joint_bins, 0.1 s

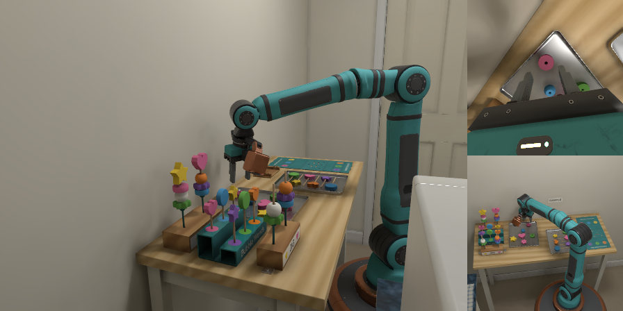R joints -21 -4 106 -9 74 -112, 604 170 79, 12 -12 -99, -71 -71 1, 51. Camera 355 1214 413, 24 -94 -23, -97 -24 -4

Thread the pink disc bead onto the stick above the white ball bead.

128 128 129 128 127 128 119
